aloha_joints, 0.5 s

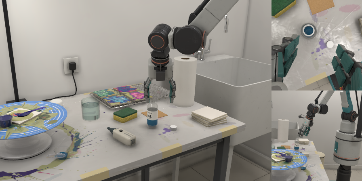R joints -36 28 142 -18 85 71, 528 262 151, 25 -20 -95, -56 -82 3, 78. Torso joints 77. Camera -336 911 534, 80 -50 -32, -53 -85 0
[-0.623, 0.486, 2.474, -0.316, 1.481, 1.233, 0.65, 0.077]

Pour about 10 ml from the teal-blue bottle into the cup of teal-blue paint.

[-0.857, 0.815, 2.746, -0.909, 1.576, 1.574, 0.65, 0.077]
